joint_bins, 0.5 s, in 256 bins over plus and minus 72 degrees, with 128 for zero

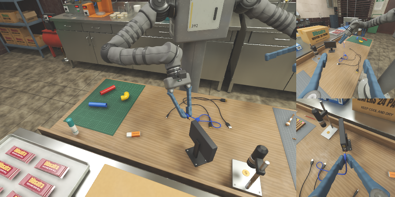R joints 47 53 -54 122 -164 87 20, 575 -216 127, 61 16 -78, 25 -97 0, 6. L joints 29 60 -22 109 -76 79 -92, 476 192 268, 8 -94 -33, -99 -3 -16, 124. Camera 1023 -388 608, -77 4 -64, 10 99 -6

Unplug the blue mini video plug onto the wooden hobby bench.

124 131 126 115 140 124 118 0 128 128 128 128 128 128 128 255
